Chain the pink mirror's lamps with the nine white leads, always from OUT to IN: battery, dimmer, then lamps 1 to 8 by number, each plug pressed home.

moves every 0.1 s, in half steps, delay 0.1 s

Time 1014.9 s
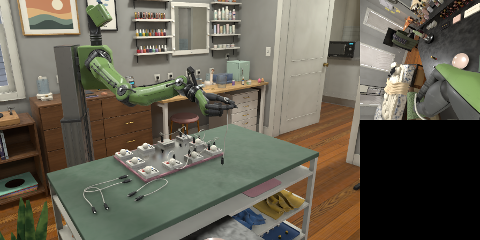C517 R541561495596503473475547415000t513536625i516557626m506544565r490542559e439565565

R487516513497502513500
R474528525496504524500
R464544535496506529500
R458554540497506534500t503510497i502490497
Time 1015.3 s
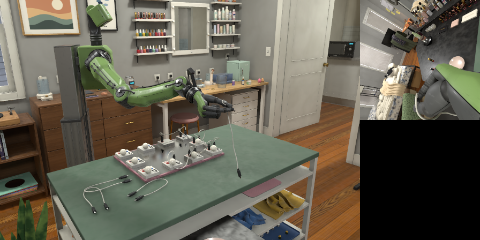C517 R538565498595511472470543415000t513536625i516557626m506544565r490542559e437567564

R453560547494506536500t503511497i502489497m500501499r500500499
R447558552494504536500t503513496i502488496r500501498
R442554558494504536500t503514496i502486495m500501498
R438550559494504536500t502516495i502485494r500501498
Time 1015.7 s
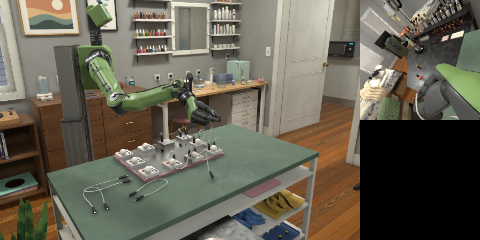C517 R528577507589532467457532415000t514536625i516557626m506545565r490542558e428573562

R435548559492502535500t503516495
R431548557492502535500m500500499
R427548550491502533500
R425548547493504532500
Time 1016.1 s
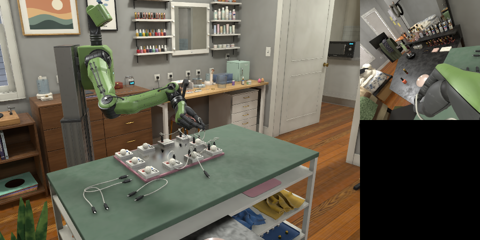C517 R515588519578551463449516415000t513536625i516557626m506545563r490543556e419576559

R422548544493504532500
R425550541496504532500
R428556539499502530500
R431562539502502527500
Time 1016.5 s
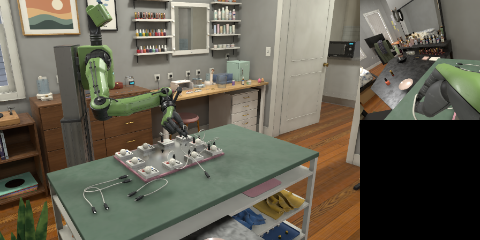C517 R498598528564565458446500416000t513536625i516557626m507545563r490543556e410578557

R437564537504504523500
R446562535507504521500
R459550526507504515500t502514496i502487496
R473534517506504511500t502510497i501491497
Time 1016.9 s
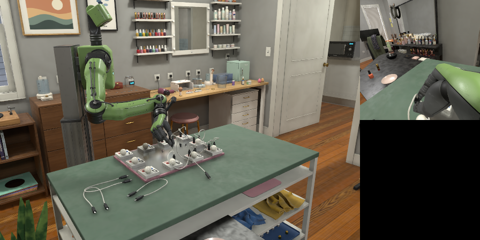C517 R485611535551575459445492417000t513536625i516557626m507545563r490543556e403582558

R488518507t502509498i501492498m500500501r500499501
R497506503m500499502r500499502
hold
Ri502491497m500499502
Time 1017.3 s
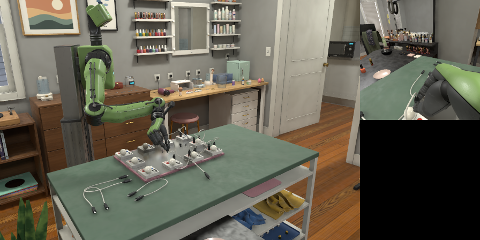C517 R481616537547579460443492418000t513536625i516558626m507545564r490542557e402584560

hold
hold
hold
hold
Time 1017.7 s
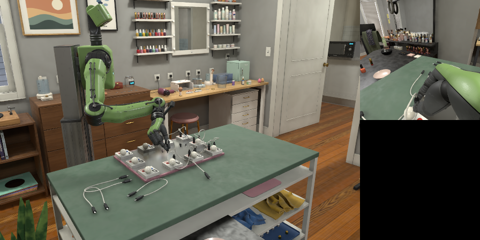C517 R481616537547579460443492418000t514536625i517557626m507544566r490542558e402584560

hold
R497502503500502500500
R490512510506512501500
R483524517510520500500
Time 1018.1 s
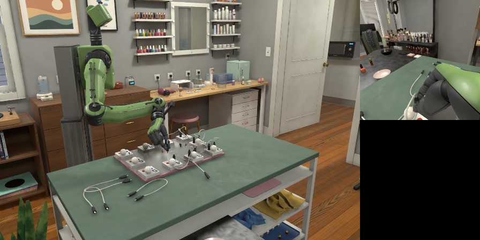C517 R481616537547579460443492418000t514536625i517557626m507544566r490542558e402584560

R484534516510518500500
R488536510507510499500
R494536502503496500500
R499532498501488502500
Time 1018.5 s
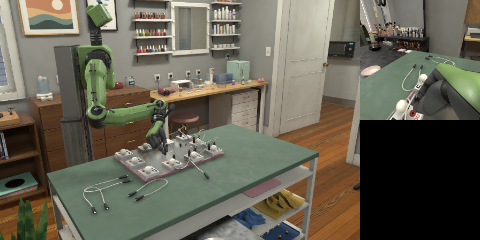C517 R478622540543581460434497425000t514536625i517557626m507544566r490542558e403589564

R505520493500488500500
R509510492m500500501r500499501
R514504491500496500500
R514502491500496500500
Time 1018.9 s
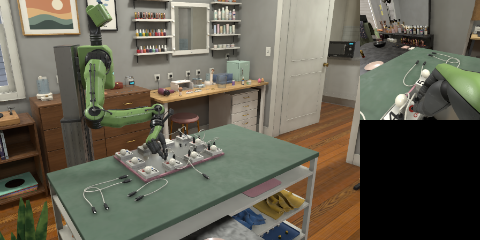C517 R479627539545581463440498420000t514536625i517557626m507544566r490542558e400589564

R509502492
R506502495500498500500
hold
hold
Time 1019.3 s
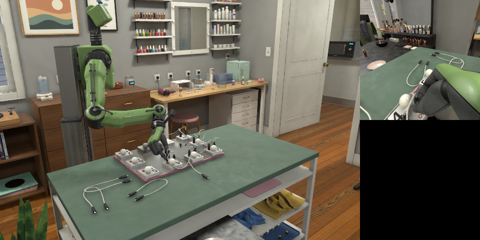C517 R481628538546581465441498419000t514536625i517557626m507544567r490541559e401589564

hold
hold
hold
hold
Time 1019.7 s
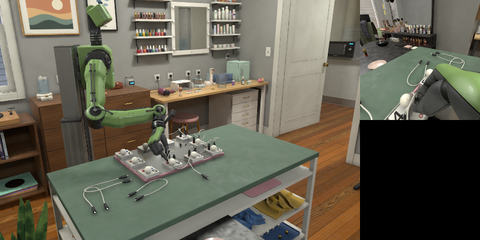C517 R481628538546582465441498419000t514536625i517557626m507544567r490541559e401589564

hold
hold
hold
R500500500500498500500
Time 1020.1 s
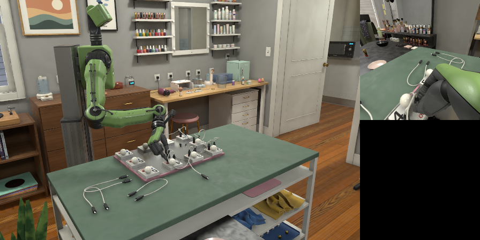C517 R481628538546582465441498419000t514536625i517557626m507544567r490541559e401589564

R501500502
R501502502500496500500
R501504502
R500504500500496500500t503508497r500500501
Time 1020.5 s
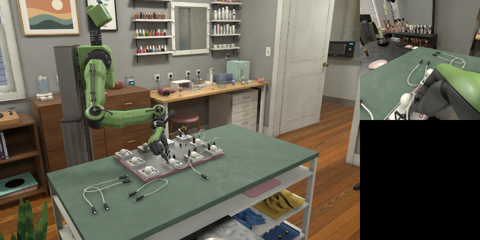C517 R481628538547581465443498418000t514536625i517557626m507544567r490541559e401589564

R500504500
hold
R500502500
Ri500492498
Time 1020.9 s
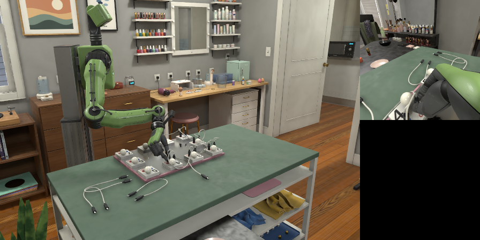C517 R481629538547581466444498417000t515535625i517557626m507544567r490541559e400589563

hold
Rt501510498i501491497
Rt501512497i502488496m500500499r500501499
R500502500t501514496i502487495m500501498r500501498
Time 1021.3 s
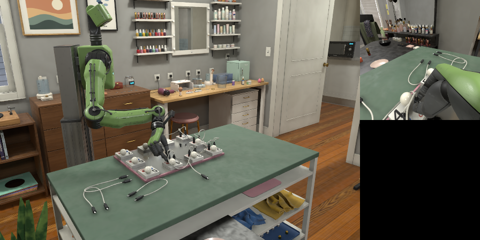C517 R481629538547581466444498417000t515535625i516557626m507544567r490541560e400589563

R500504500500498500500t502515495i503486494m500500497r500501497
Rt502516495i503485494m500501498
R500504500500498500500m500500498
hold
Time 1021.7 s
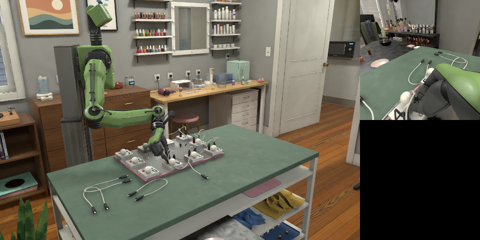C517 R481629538548581466445498417000t515536625i517557626m507544564r490543557e400589563

R499504498m500500499
hold
hold
hold
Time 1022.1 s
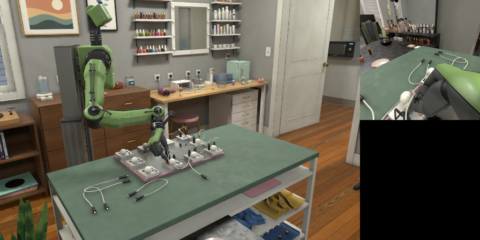C517 R481629538548581467445498416000t515536625i517557626m507545563r490543556e400589563

hold
hold
R500504497
R500506497
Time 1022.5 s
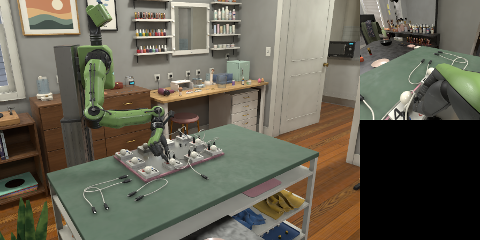C517 R481629538548581467445498416000t515536625i517557626m507545563r490543556e400589563

R499508496500498500500
hold
R497508497
hold
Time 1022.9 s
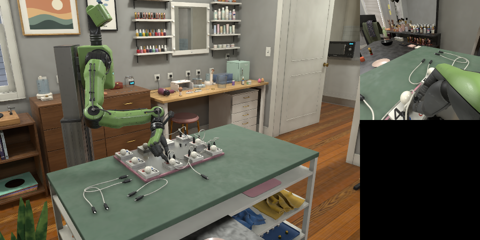C517 R481630538548581467446498416000t515536625i517557626m507545563r490543556e399588563

R500506497
hold
Rt501517494i502483494r500501499
R499506496t501518494
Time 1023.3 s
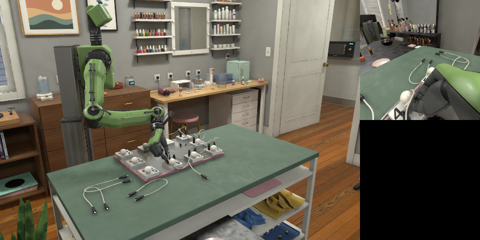C517 R481630538549581467446498416000t515536625i517557626m507545563r490543556e399589563

R499508496501498502500
R497510497i502483493
R497510497
hold
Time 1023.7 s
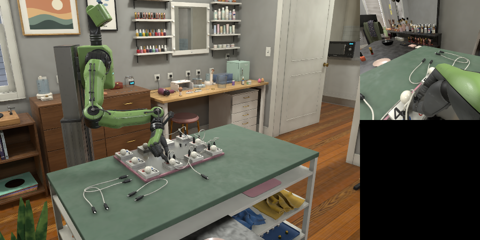C517 R481630538549581468447498415000t515536625i517556626m507545563r490544555e399588563

hold
hold
hold
hold
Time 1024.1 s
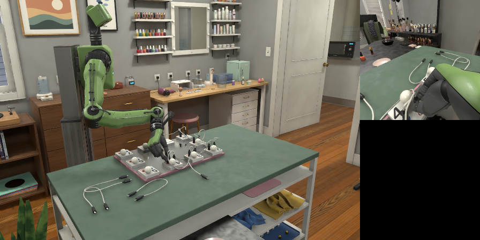C517 R481630538549581468447498415000t515536625i517556626m507545563r490544555e399588563

hold
R498510494
hold
hold
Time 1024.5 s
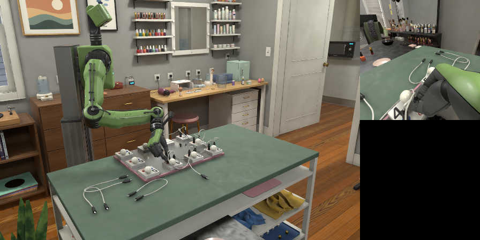C517 R481630538549581468447498415000t515536625i517556626m507545563r490544555e399588563

R501506494501502502500
R501504494t500514495i501487495
Rt500505499i500496499
Rt500499500i500501500
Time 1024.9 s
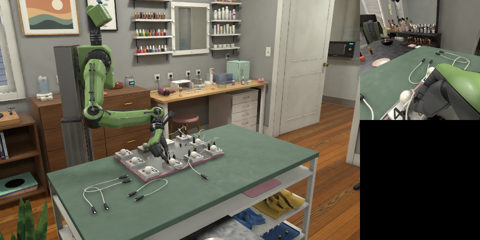C517 R481630538548581467446498416000t515536625i517556626m507545563r490544555e399589563

Rt500498500i500502500
Rt500497500i500503500
R500500500t500496500i500504500
Rt500494499i499506499m500499505r500498504
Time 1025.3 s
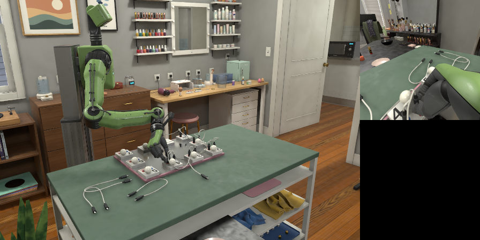C517 R481631537548581467446498416004t515533625i517559626m507545563r490544555e399589563

Rt501497499m500499504r500497506
Rt500499500m500499508r500498507
Rt500501500i499501500r500499506
R500498500m500501504
